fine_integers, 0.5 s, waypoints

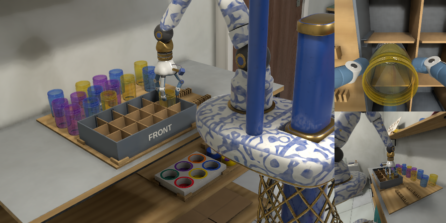R 455 22 121, 0 1 -100, 50 86 1, 61, tips 0 -38 146, 33 19 147, -33 19 147. Base. Camera -712 1104 803, 66 -61 -43, -70 -72 -5
45493,2160,12071,-8189,-30266,-108,6058,0,-3816,14641,3343,1916,14666,-3322,1884,14668,0,0,0

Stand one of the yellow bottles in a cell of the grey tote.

45517,2177,11520,-8186,-30297,-115,7087,0,-4368,14642,3797,2195,14674,-3758,2168,14676,5,7,1
